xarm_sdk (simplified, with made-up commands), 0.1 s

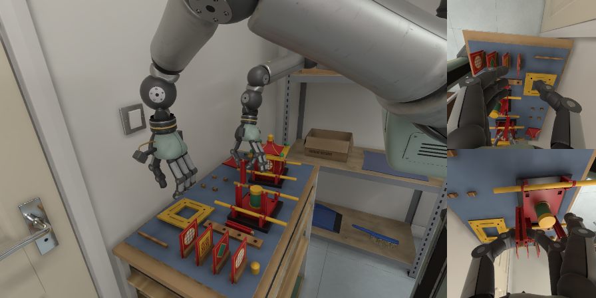R 523 -12 176, -1 33 -94, -100 0 1, 10, tips 0 -16 144, 23 78 145, 0 12 146, -23 79 145. L 568 307 250, 0 0 -100, 100 0 0, 45, tips 0 32 145, 23 -30 147, 0 -30 147, -23 -30 147. Base. Camera 188 670 556, 48 -79 -39, -86 -51 -5
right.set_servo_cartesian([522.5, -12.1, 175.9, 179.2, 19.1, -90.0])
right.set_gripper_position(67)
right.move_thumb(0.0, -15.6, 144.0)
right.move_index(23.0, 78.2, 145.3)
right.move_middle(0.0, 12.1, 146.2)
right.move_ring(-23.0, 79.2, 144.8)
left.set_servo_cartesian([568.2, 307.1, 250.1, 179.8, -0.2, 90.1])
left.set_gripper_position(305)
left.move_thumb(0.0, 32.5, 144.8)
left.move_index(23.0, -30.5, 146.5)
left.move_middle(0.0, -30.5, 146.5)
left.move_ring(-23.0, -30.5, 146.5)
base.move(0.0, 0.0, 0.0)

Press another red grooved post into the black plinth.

right.set_servo_cartesian([500.5, -20.9, 153.1, 178.8, 19.0, -90.0])
right.set_gripper_position(1)
right.move_thumb(0.0, 11.9, 128.0)
right.move_index(23.0, 77.8, 145.5)
right.move_middle(0.0, -30.0, 117.2)
right.move_ring(-23.0, 78.7, 145.0)
left.set_servo_cartesian([568.3, 307.1, 249.6, 179.9, -0.2, 90.1])
left.set_gripper_position(306)
left.move_thumb(0.0, 31.8, 144.5)
left.move_index(23.0, -30.8, 146.6)
left.move_middle(0.0, -30.8, 146.6)
left.move_ring(-23.0, -30.8, 146.6)
base.move(-0.2, 0.1, 0.0)
